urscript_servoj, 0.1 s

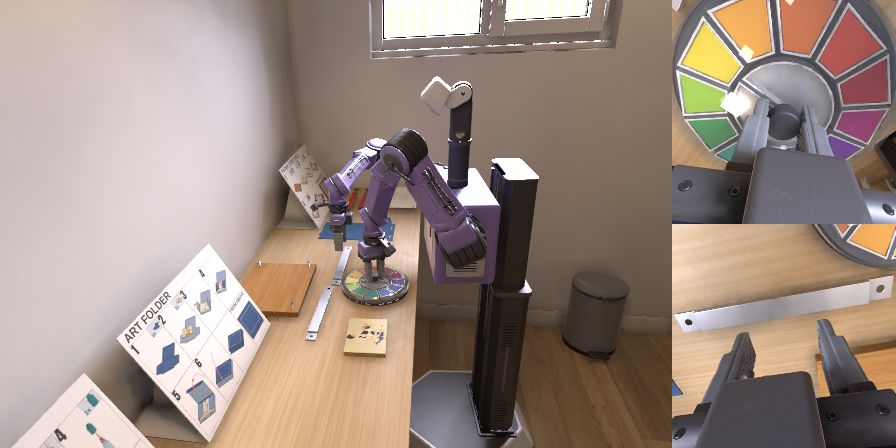R joints 109 44 77 118 -46 -101 -71, 422 -120 93, 0 0 -100, 10 99 0, 59. L joints 153 2 46 131 -26 -42 18, 303 32 47, 0 0 -100, -91 -40 0, 29. Torso joints 647. Base. Camera 281 1330 816, 10 -91 -41, -100 -8 -6
servoj([1.9028, 0.7682, 1.3409, 2.0542, -0.8097, -1.7675, -1.2455]) # right
rq_move(94) # right
servoj([2.6678, 0.0358, 0.8058, 2.2874, -0.4477, -0.7335, 0.3121]) # left
rq_move(178) # left
set_torso([0.647])
set_base([0.000, 0.000, 0.0000])

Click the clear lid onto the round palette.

servoj([1.9016, 0.7697, 1.3404, 2.0573, -0.8127, -1.7658, -1.2448]) # right
servoj([2.6638, 0.0261, 0.8022, 2.2871, -0.4551, -0.7206, 0.3129]) # left
rq_move(255) # left
